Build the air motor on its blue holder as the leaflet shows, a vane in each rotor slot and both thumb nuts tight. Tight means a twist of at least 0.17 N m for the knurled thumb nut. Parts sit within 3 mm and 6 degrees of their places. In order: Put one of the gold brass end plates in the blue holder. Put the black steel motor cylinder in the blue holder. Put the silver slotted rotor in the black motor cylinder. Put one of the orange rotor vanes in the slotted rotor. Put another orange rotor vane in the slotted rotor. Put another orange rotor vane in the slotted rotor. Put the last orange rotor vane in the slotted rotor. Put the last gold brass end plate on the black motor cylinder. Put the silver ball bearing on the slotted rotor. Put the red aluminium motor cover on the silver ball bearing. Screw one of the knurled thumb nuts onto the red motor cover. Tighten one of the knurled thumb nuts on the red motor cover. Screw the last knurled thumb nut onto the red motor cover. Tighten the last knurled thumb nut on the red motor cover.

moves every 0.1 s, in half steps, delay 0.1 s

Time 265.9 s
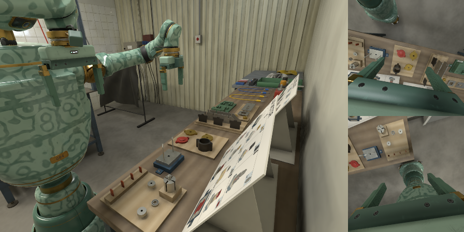C522 R434531365499600500441499419110e391481308 L495543443500600500559500580110e462510503

hold
B500502500
B500508500
R500500502 L500500502 B500516500
B499523501
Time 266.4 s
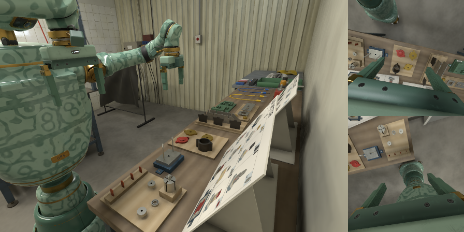C522 R436531367499600500441500419110e393481310 L497543445500600500559500580110e464510506

B499530501
B499536501
B499541501
B499545501
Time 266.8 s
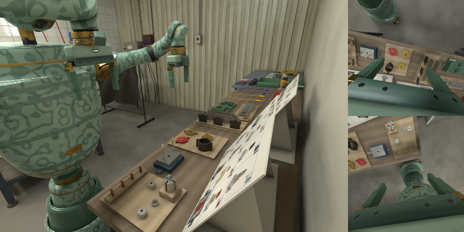C522 R443531378499600500441499419110e399481319 L504543456500600500559500581110e470510515

B499547501
B499549501
B499548502
B499546502
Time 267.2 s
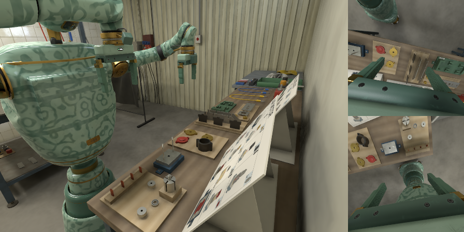C522 R457531398499600500442499419110e414481340 L517543476500600500559500581110e483510536

B499544501
B499539501
B499534501
B499528501
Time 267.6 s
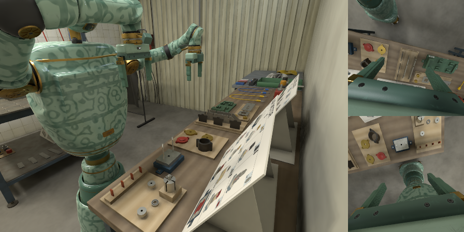C522 R465531411499600500442499419110e421481351 L526543490500600500558500581110e491510548

B499521500
B500513500
hold
hold
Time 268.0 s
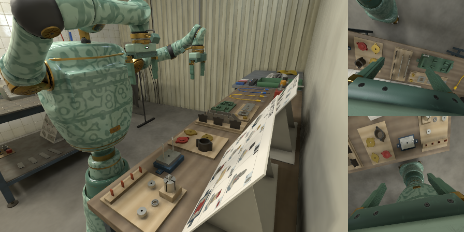C522 R470531418499600499442499419110e427481359 L530543496500600500558500581110e496510556

hold
hold
hold
hold
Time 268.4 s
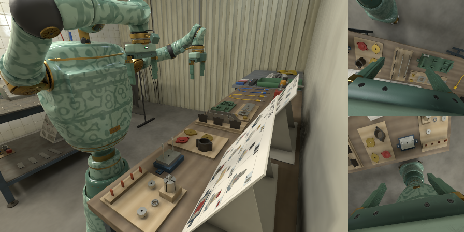C522 R470531417499600500442499419110e427481359 L530543496500600500558500581110e496510556

hold
E497500
E479497
E449492
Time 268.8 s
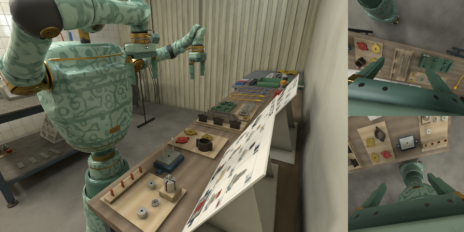C522 R470531417499600500442499419110e427481359 L530543496500600500558500581110e496510556

E417488
E398485
E397485
E417488
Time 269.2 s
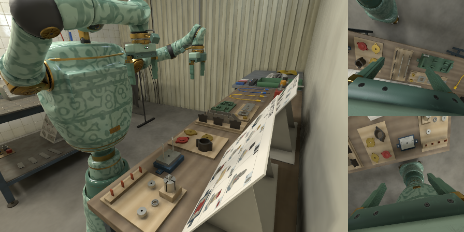C522 R470531417499600500442499419110e427481359 L530543496500600500558500581110e496510556

hold
hold
hold
hold
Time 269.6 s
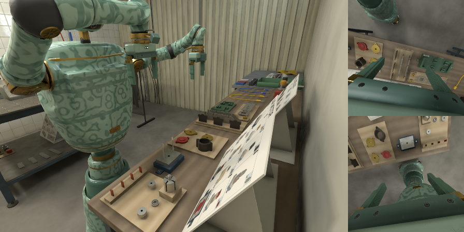C522 R470531417499600500442499419110e427481359 L530543496500600500558500581110e496510556

hold
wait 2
R505502479500518500460 L494506482500514500476
R509508454500538500460 L486514461500528500500
R516516422500552500460 L481528435500538500500
